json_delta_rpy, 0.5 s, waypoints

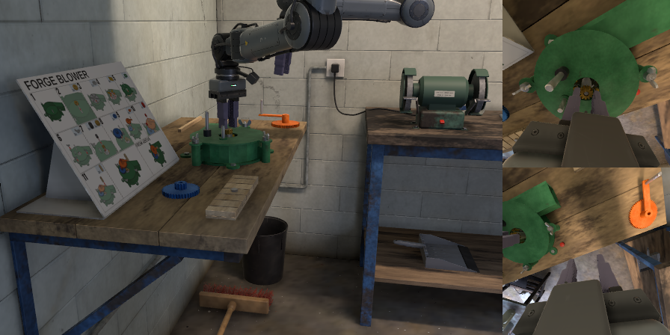R 261 -242 1071, 12 -1 -99, -8 -100 0, 40. L 354 -18 943, 1 0 -100, -50 -87 -1, 24. Base. Camera -130 1231 1217, 30 -91 -29, -95 -32 0

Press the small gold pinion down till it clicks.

{"right": {"position": {"x": -0.1, "y": 0.0, "z": -0.3}}, "left": {"position": {"x": 0.0, "y": 0.0, "z": -5.0}, "grip": 0.12}}
